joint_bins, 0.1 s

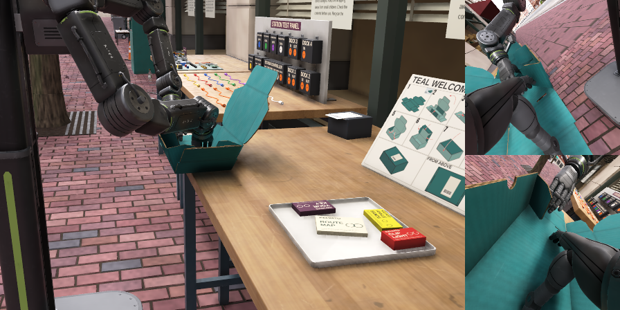R joints 21 27 -53 92 57 -54 -43, 399 -26 797, 1 2 -100, 15 99 2, 81, tips 13 -32 88, 17 110 90, 4 112 90, -11 111 87, -26 106 69. L joints 85 44 -146 105 4 9 47, 343 159 822, 0 -6 -100, -1 100 -6, 81, tips 13 31 89, 18 -111 89, 3 -111 90, -10 -111 88, -26 -106 69. Torso joints 823. Base. Camera 156 -1387 1236, 24 93 -29, 97 -25 1

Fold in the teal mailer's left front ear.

128 128 128 129 128 128 128 255 128 128 128 128 128 128 128 128 128 128 128 128 128 128 128 128 126 128 127 125 129 131 255 128 128 128 128 128 128 128 128 128 128 128 128 128 128 128 128 128 128 128
